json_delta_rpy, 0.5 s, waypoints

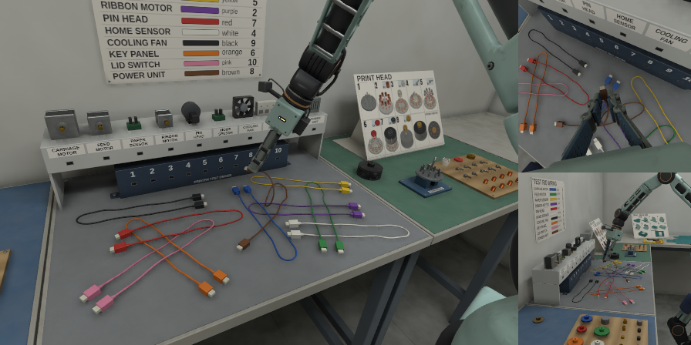R 599 -185 914, 35 23 -91, 51 -86 -1, 15. Base. Camera 87 258 1263, 66 -58 -49, -63 -77 6

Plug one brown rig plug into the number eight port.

{"arm": {"position": {"x": 52.4, "y": -53.1, "z": -29.5}, "rotation": {"roll": -0.1, "pitch": -1.0, "yaw": -34.7}, "grip": 0.00}, "base": {"forward": 0.0, "left": -0.1, "turn_left": 0.0}}
